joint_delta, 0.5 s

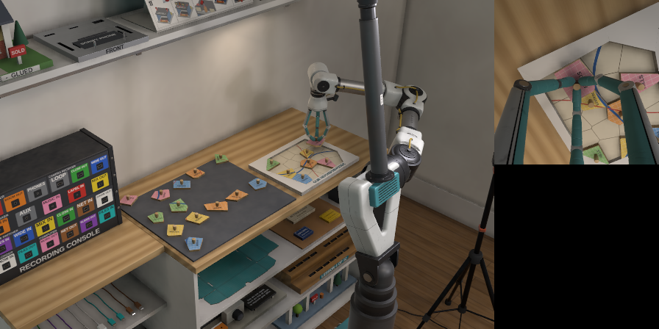R joints 120 66 -90 114 100 -104 -77, 567 -363 63, 1 -6 -100, -58 81 -5, 8, tips 0 -10 199, 8 5 199, -10 6 199. Torso joints 193. Base. Camera -781 1449 1332, 59 -61 -53, -72 -69 0

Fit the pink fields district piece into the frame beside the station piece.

R477508495504491524505492t500507498i489496496m510494496 B500500500
